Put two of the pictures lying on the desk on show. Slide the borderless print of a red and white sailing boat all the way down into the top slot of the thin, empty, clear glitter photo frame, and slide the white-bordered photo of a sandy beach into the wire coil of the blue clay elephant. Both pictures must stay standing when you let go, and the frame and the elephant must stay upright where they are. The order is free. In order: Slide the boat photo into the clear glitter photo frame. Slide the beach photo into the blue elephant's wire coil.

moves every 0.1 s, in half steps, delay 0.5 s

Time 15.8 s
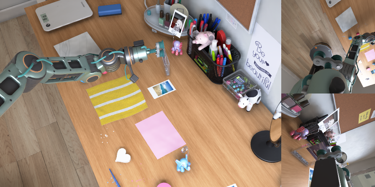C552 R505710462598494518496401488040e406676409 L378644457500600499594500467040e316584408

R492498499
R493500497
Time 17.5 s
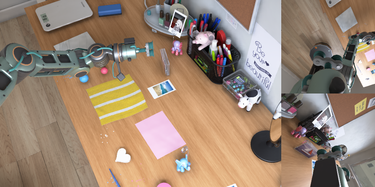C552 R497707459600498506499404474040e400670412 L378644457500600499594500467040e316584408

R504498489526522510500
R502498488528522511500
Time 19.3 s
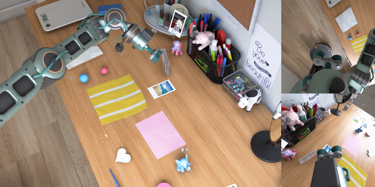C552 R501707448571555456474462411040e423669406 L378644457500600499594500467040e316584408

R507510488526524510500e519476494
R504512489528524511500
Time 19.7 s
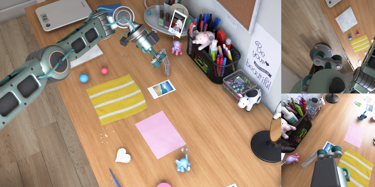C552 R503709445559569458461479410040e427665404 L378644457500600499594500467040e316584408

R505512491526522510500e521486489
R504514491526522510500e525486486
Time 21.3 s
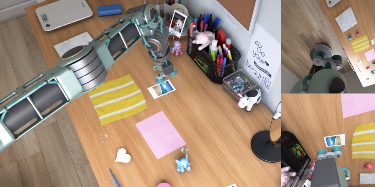C552 R508721438517598504412517455040e456648384 L378644457500600499594500467040e316584408

R500520500
R500540500502500501460
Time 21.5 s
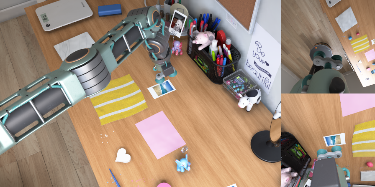C552 R507722438516598507411517457040e458648381 L378644457500600499594500467040e316584408

R502548501
R502548501
R499538502
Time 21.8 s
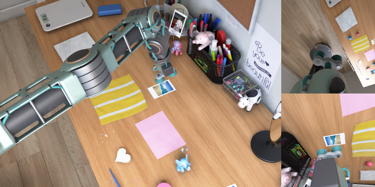C552 R507722438516598507411517457040e458647381 L378644457500600499594500467040e316584408

R499526502
R500518500
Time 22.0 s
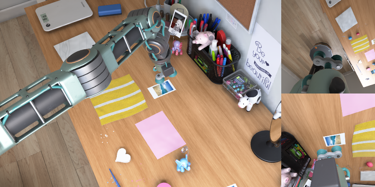C552 R507724438516599507411517457040e458649381 L378644457500600499594500467040e316584408

R500514500
R499508502
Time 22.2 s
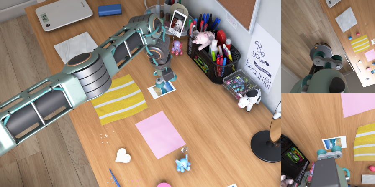C552 R508729438515599508411517457040e458652382 L378644457500600499594500467040e316584408

hold
hold
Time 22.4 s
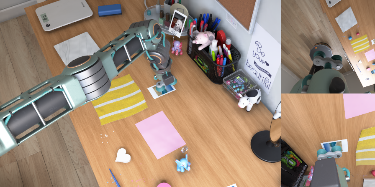C552 R508734439515599508411517457000e457655383 L378644457500600499594500467040e316584408

hold
R502486501
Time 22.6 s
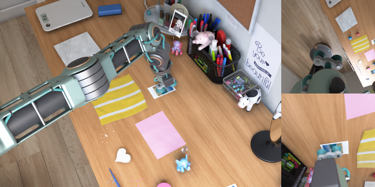C552 R508736438515598508411517457000e456657384 L378644457500600499594500467040e316584408

R502468501
R500452500
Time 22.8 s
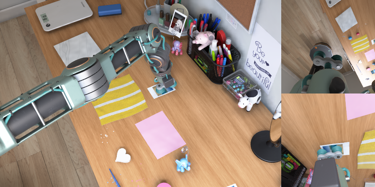C552 R508736439515599508411517457000e455657384 L378644457500600499594500467040e316584408

R498448499
R500458500
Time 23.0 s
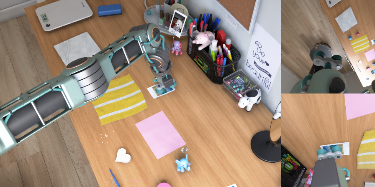C552 R508737439515599508411517457000e455658384 L378644457500600499594500467040e316584408

R501472503
R502484501
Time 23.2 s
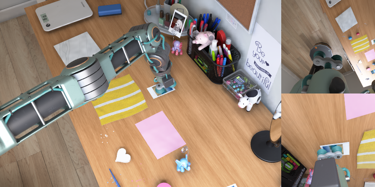C552 R508736439515599508411517457000e455657384 L378644457500600499594500467040e316584408

hold
hold
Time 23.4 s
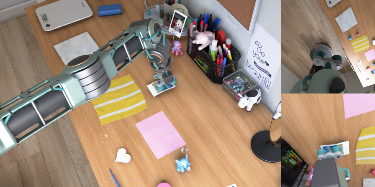C552 R508731439515599508411517457000e457653382 L378644457500600499594500467040e316584408

hold
R502498494505496498500
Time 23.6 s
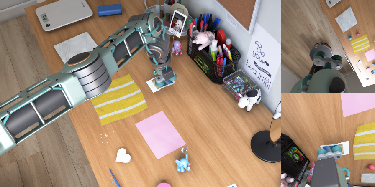C552 R507726438515599508411517457000e458650381 L378644457500600499594500467040e316584408

R504492491510488495500
R506484483517482494500
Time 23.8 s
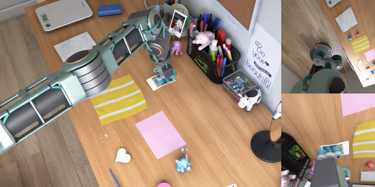C552 R508724439515599508411517457000e458649381 L378644457500600499594500467040e316584408

R507478477522478493500
R508474469524476494500
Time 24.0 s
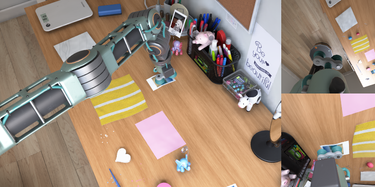C552 R508724438515599508411517457000e458648381 L378644457500600499594500467040e316584408

R509470465524476494500
R511470461524474492500
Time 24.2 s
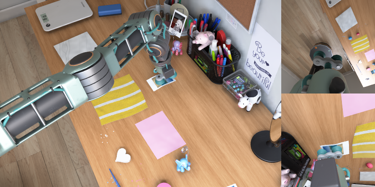C552 R508723438516598510412519455000e460648379 L378645457500600499594500467040e316584408

R510468457524474492500
R510464452524474492500
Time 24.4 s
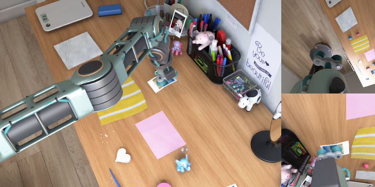C552 R508722436517597518417524450000e466645370 L378644457500600499594500467040e316584408

R510462450524474494500
R513460449524474494500
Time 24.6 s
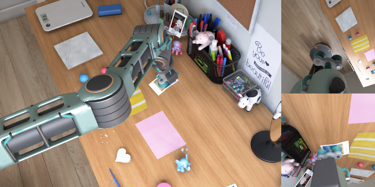C552 R509719432517595528422530445000e471644358 L378644457500600499594500467040e316584408

R513460449524474494500
R512460447524474494500
